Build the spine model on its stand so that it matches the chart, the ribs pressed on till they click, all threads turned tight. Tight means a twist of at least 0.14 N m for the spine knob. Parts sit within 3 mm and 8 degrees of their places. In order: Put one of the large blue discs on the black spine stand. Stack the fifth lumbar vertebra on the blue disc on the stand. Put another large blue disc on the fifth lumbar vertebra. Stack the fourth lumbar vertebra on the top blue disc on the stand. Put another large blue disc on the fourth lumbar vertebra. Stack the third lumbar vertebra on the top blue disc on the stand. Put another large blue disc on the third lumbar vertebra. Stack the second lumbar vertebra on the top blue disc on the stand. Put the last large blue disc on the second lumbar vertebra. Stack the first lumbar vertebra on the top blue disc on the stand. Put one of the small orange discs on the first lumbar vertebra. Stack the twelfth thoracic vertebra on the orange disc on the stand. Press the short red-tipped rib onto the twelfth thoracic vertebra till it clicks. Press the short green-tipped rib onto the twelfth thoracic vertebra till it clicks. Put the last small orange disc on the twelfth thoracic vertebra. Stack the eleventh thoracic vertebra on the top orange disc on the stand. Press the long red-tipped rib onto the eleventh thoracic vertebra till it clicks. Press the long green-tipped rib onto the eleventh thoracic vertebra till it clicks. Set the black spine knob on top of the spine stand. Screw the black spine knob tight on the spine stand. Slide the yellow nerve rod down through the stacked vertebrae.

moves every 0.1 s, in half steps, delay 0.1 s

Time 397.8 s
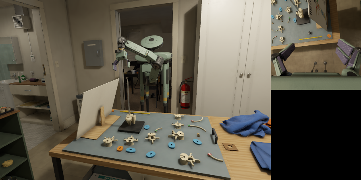C513 R473534571498589454410518539120e551526600

hold
hold
hold
hold
hold
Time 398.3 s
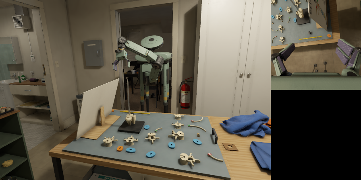C513 R473534571498589454410518539120e551526600

B497500500
B488500500
B473500500
B457500500
B446500500
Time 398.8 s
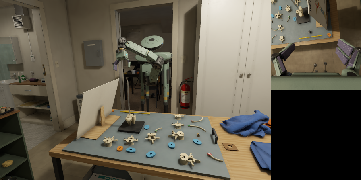C513 R474535577498589455410518539120e554526609

B440500500
B441500500
B448500499
B459500499
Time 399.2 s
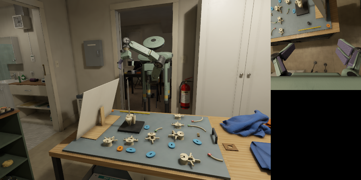C513 R482534601498589454410518539120e562526632

B474500500
hold
hold
hold
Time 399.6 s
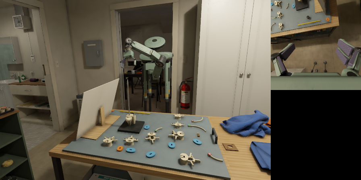C513 R485534610497589454410518540120e564526638

hold
hold
hold
hold
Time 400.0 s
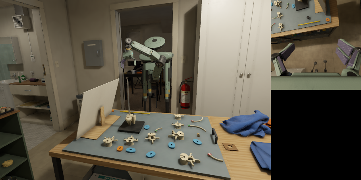C513 R485534609498589454410518540120e564526638

B501500500
B510500500
B524500500
B540500500
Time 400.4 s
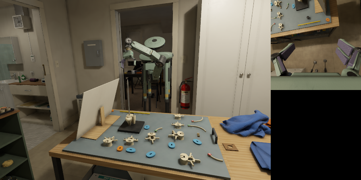C513 R484533607497589454410518540120e562526634

B552499500
B559499500
B560499501
B554500501
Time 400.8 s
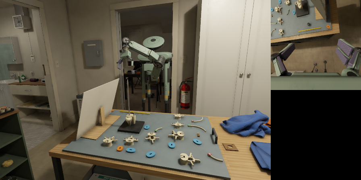C513 R478534589497589454410518540120e557526619

B543500500
B528500500
B512500500
hold
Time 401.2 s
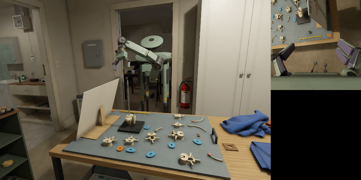C513 R472534570498589455410518539120e551526600

hold
hold
hold
hold
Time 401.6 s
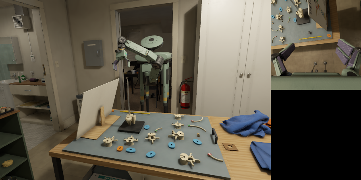C513 R472534571498589454410518539120e551526601

hold
B499500500
B491500500
B478500500
B462500500
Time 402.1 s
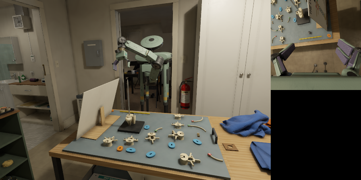C513 R473534571498589455410518539120e551526601

B448500500
B442500500
B440500500
B445500500
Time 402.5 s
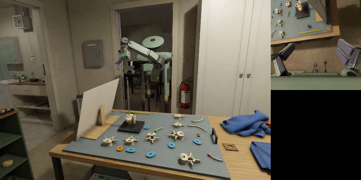C513 R480534593498589454410518539120e559526625

B455500500
B468500499
B485500499
hold
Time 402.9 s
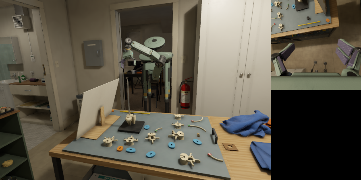C513 R485534609497589454410518539120e563526638

hold
hold
hold
hold
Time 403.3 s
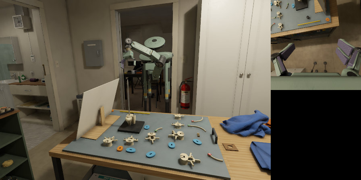C513 R485534609498589454410518540120e563526639

hold
B500500500
B507500500
B519500500
B535500501
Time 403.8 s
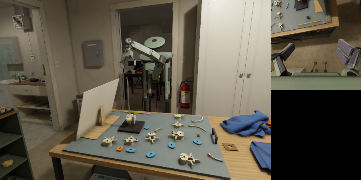C513 R485534609497589454410518540120e563526638

B549499501
B558499501
B559499501
B557500501
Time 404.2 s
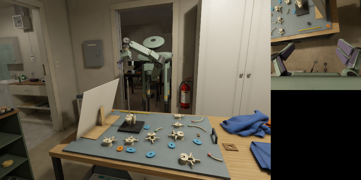C513 R479534591498589454410518539120e558526621

B548500501
B535500500
B518499500
hold
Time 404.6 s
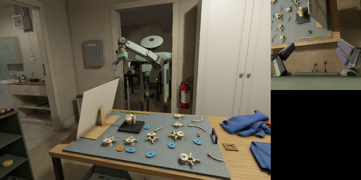C513 R472535570498589455410518539120e551526600

hold
hold
hold
hold
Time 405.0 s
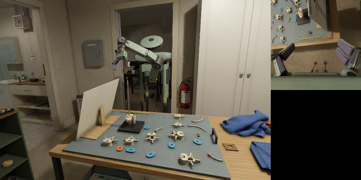C513 R472534571498589454410518539120e551526601

hold
hold
B495500500
B483500500
B468500500
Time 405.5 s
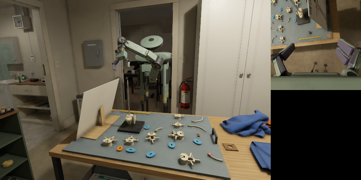C513 R472535571498589455410518539120e552526603

B454500500
B444500500
B439500501
B442500501
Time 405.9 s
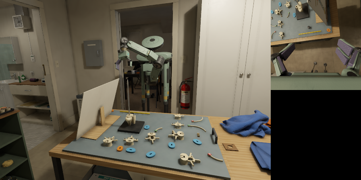C513 R478534587498589455410518539120e556526617

B451500500
B464500500
B480500500
hold
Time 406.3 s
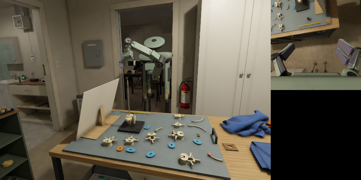C513 R485534608498589454410518539120e564526638

hold
hold
hold
hold
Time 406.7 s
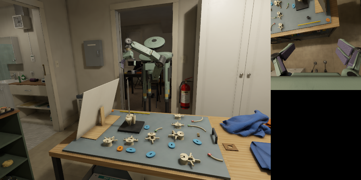C513 R485534608498589454410518539120e563526638

hold
hold
B504500500
B515500500
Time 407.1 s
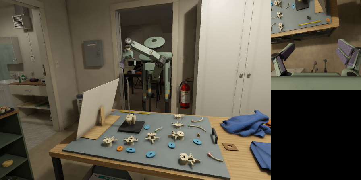C513 R485534608498589454410518539120e563526638

B531500500
B546499500
B555499500
B559499500
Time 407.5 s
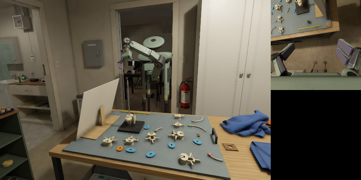C513 R479534592498589454410518539120e558526622

B558500500
B551500500
B537500500
B521500500
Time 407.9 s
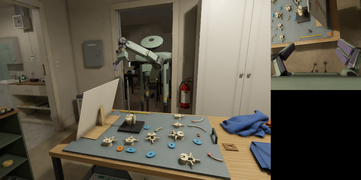C513 R472535571498589455410518539120e551527602

hold
hold
hold
hold
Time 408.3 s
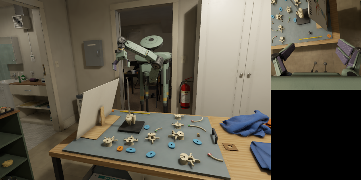C513 R472534571498589454410518539120e551526600

hold
hold
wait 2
B499500500
B492500500
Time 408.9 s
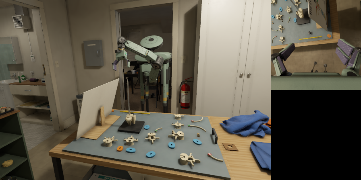C513 R472534571498589454410518539120e551526600

B479500500
B464500500
B450500500
B443500500
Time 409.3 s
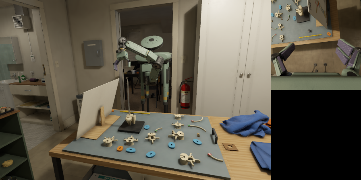C513 R475534580498589455410518539120e555526613

B441500500
B446500500
B454500500
B469500500
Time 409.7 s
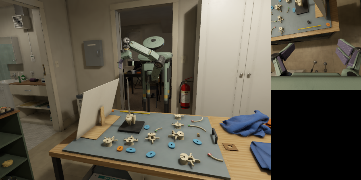C513 R483534603498589454410518539120e562526634

B485500500
hold
hold
hold
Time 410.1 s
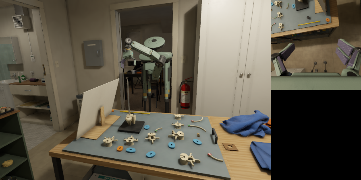C513 R485534609498589454410518539120e563526638

hold
hold
hold
B500500500
B507500500
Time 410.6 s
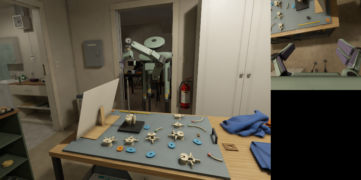C513 R484534608498589454410518539120e563526638

B520500500
B536500500
B549500500
B557500500
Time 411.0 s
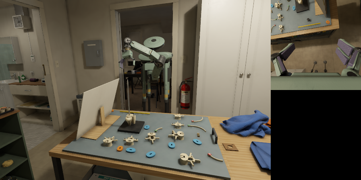C513 R482534602498589454410518539120e561526631

B559499500
B555499500
B545500500
B531500500
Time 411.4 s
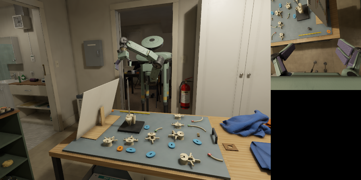C513 R474534578498589455410518539120e553526609

B516500500
hold
hold
hold
